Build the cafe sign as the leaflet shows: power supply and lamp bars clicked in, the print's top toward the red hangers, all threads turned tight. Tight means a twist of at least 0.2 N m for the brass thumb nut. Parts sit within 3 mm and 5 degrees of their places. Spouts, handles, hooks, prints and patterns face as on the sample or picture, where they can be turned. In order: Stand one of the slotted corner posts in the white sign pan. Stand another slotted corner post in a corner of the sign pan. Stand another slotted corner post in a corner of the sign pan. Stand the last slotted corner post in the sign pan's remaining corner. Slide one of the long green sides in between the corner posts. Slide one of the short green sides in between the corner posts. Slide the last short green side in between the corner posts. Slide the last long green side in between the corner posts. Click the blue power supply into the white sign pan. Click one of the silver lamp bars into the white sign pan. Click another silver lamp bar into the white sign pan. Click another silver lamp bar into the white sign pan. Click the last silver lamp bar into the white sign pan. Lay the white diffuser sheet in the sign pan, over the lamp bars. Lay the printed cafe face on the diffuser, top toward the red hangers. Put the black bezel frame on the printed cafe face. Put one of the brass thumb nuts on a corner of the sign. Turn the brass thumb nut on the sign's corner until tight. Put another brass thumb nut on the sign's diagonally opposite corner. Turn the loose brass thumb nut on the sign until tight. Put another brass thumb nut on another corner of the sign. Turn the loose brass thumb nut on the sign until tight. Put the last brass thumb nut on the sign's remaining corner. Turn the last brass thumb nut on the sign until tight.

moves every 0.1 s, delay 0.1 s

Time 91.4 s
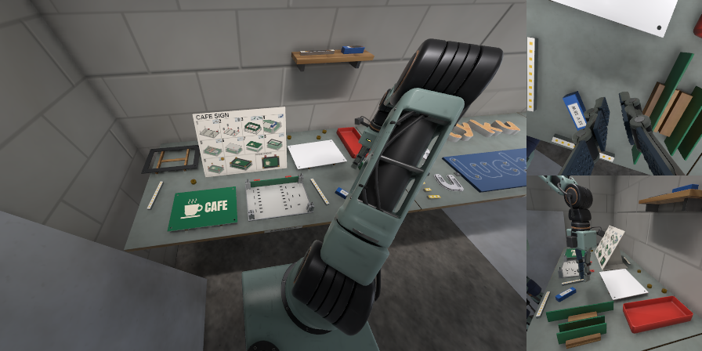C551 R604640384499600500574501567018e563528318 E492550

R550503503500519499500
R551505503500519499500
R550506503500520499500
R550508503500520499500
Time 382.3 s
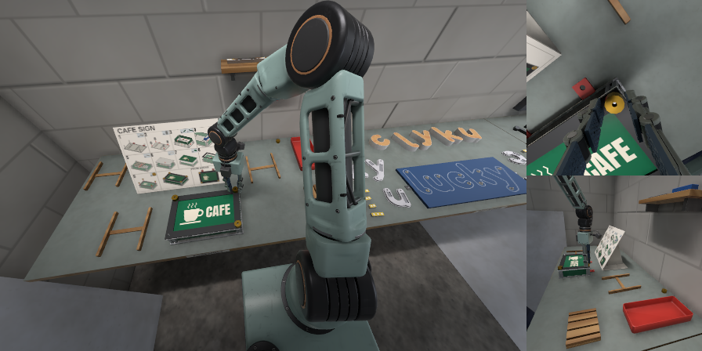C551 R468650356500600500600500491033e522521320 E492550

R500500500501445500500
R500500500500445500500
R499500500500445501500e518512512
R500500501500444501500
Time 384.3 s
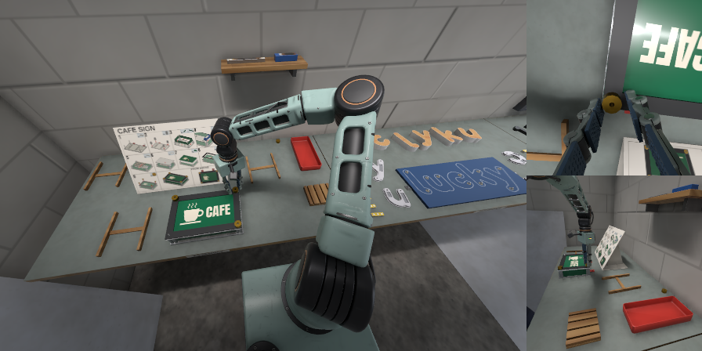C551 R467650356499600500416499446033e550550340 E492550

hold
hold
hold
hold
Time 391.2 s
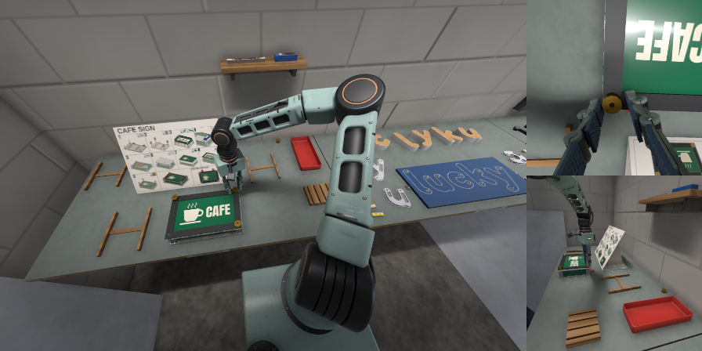C551 R467650356498600500414498450033e550550340 E492550

hold
R500500500500500500467
hold
hold
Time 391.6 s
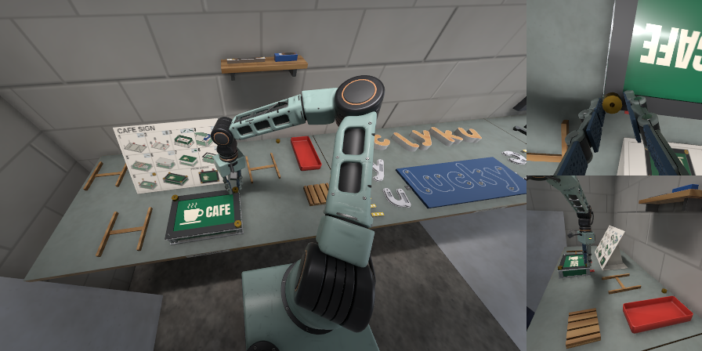C551 R468650356499600500416499446027e550551340 E492550

hold
hold
hold
R498500499500504500500
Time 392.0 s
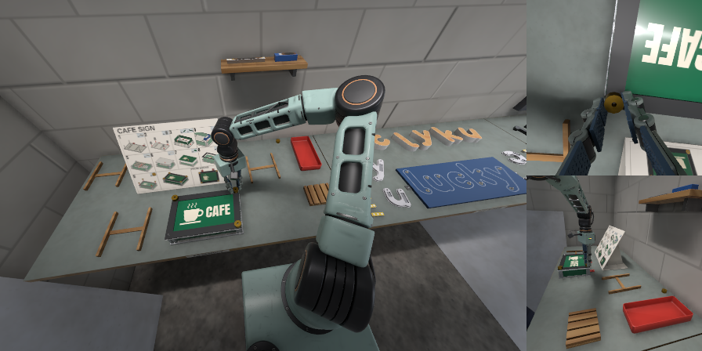C551 R468650356499600500416499446024e550551340 E492550

R498500499500524500500e497494498
R498500499500545500500
R498500499499554500500
R498500499499556500500e490483493
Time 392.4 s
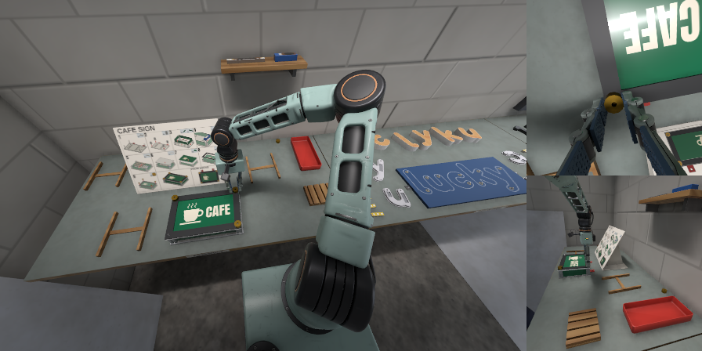C551 R468650357499600500401499487024e549548339 E492550

R497500499500557500500
R497500499500556500500
R497500499500557500500e487483491
R497500499499557500500
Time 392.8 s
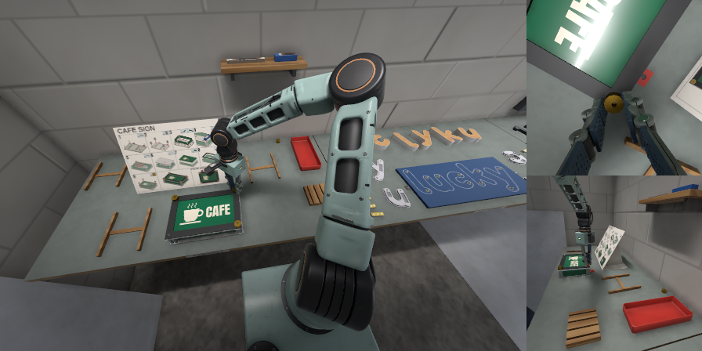C551 R468650357500600501423499564024e544539335 E492550

R497500499499557501500
R497500499500557500500
R497500499500557500500e483485491
R497500500500557500500
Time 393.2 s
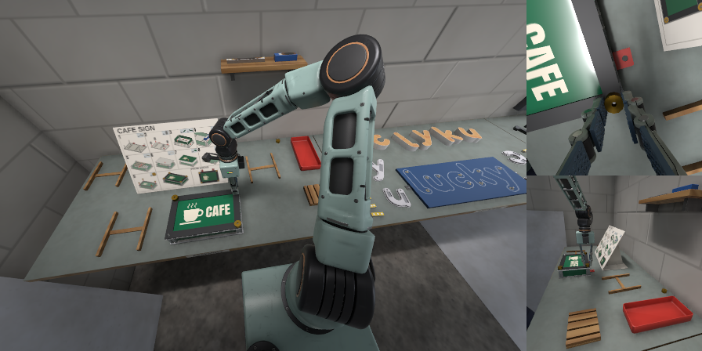C551 R468650356501600501497499600024e537532331 E492550

R497500500499557501500
R497500500500557501500
R497501500500557500500e483489489
R498501500500558500500
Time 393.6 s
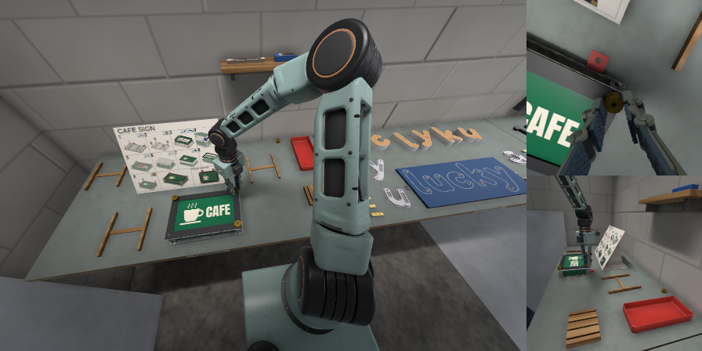C551 R468650356501600501572499569024e530526326 E492550

R498501501500557500500
R498501501500557500500
R499501501500556500500e485492491
R499501501500557500500
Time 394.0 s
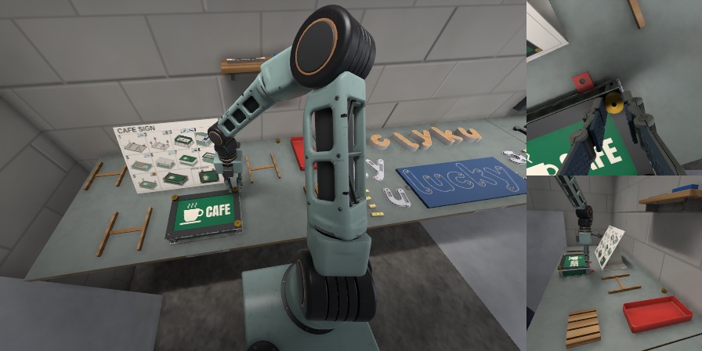C551 R468650356501600499600499493024e523522322 E492550

R499501500500557500500
R499501500500557500500
R500501500500556499500e486496491
R500501500500556499500
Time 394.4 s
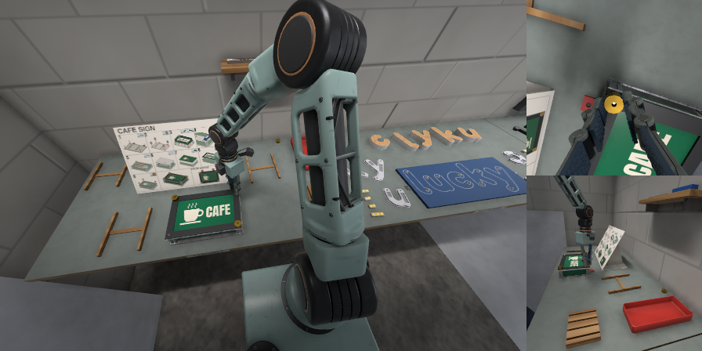C551 R467650356499600499561500421024e516519317 E492550

R500501500499556499500
R500501500499556499500
R500501500499556499500
R500501499500552499510
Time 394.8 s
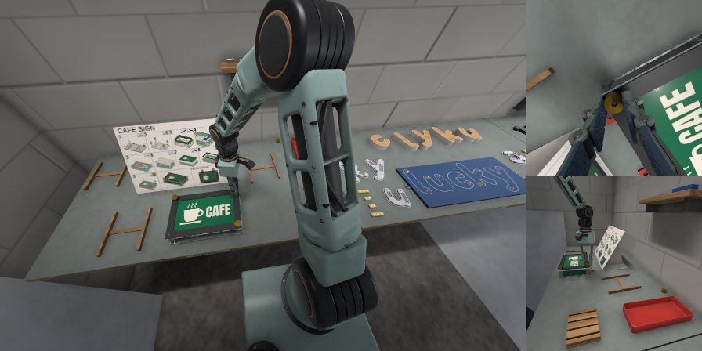C551 R467650356499600499481499402024e510517313 E492550

R500501499500533499509
R500501499499514500500
hold
R501500501500500500500
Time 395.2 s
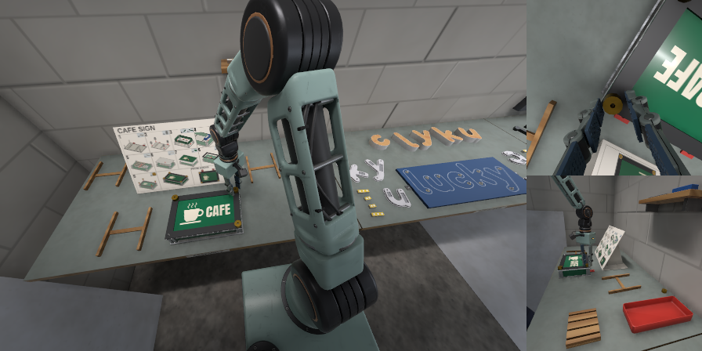C551 R467650356498600499444498417033e506516310 E492550

hold
hold
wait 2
R500500500500477500500
R500500500500454500500
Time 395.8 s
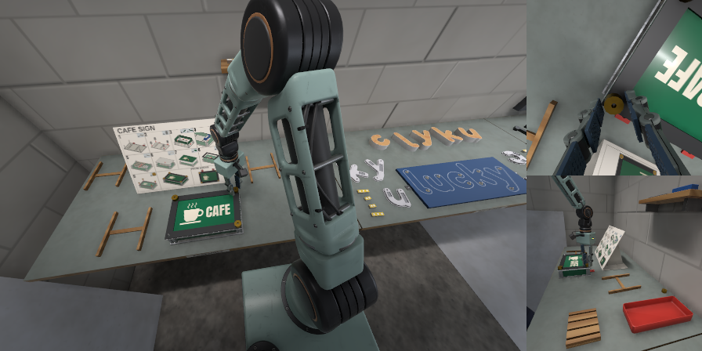C551 R467650356499600499444499417033e506516310 E492550

R500500500500446500500
R500500500500445500500
R500500500500444501500
R500500500500445501500
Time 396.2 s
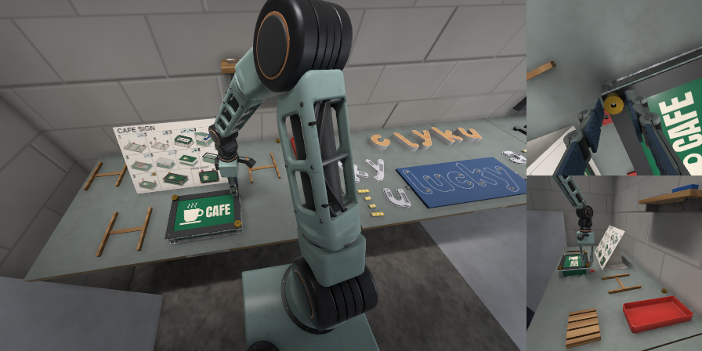C551 R468650356500600499515499401033e510517313 E492550

R500500500500445500500
R499500500500445500500
R499500500500445500500e517506511
R500500500500445501500
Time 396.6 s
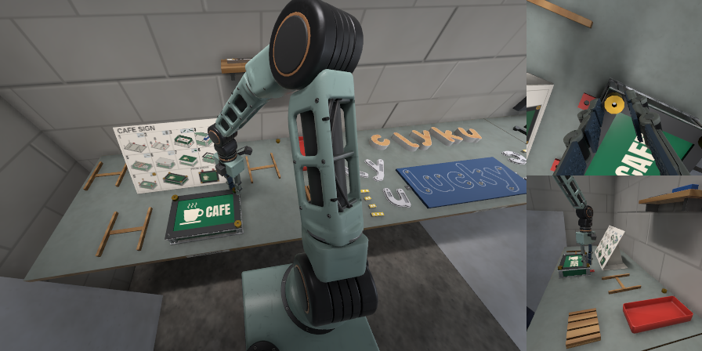C551 R467650356500600499583499444033e516519317 E492550

R501500500500445501500
R500500500500445500500
R500500500501445500500
R499500500501444501500e518509512
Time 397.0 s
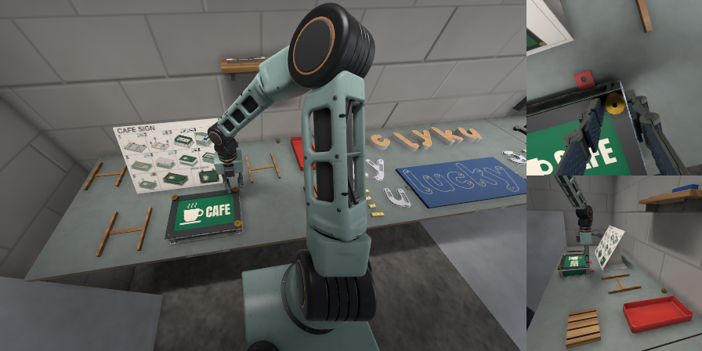C551 R468650356501600500597499523033e523522321 E492550

R500500500500445500500
R500500500500446500500
R499500500500445500500
R500500500500445500500e519514511
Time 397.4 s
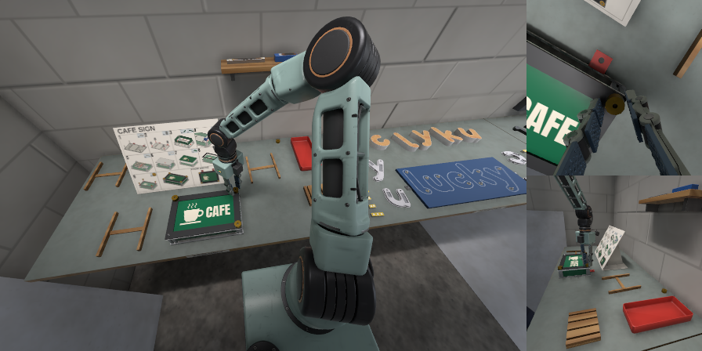C551 R467650356500600501549499587033e530526326 E492550

R500500500500445500500
R500501500501445501500
R500500500501445501500e518516511
R500500500500444500500
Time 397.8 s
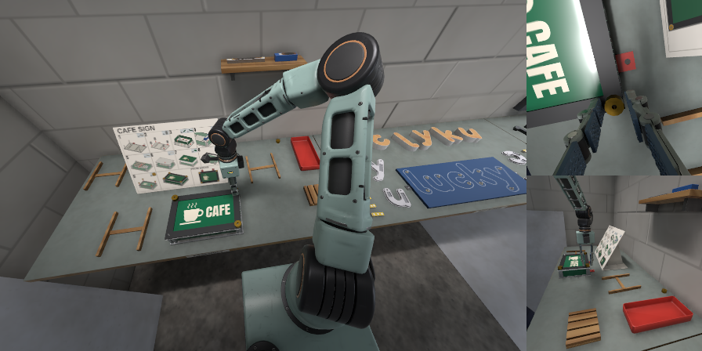C551 R467650356499600501470499595033e537532331 E492550

R500500500500445500500
R500501500501445500500e514518510
R500500500501445500500
R500500500500444500500
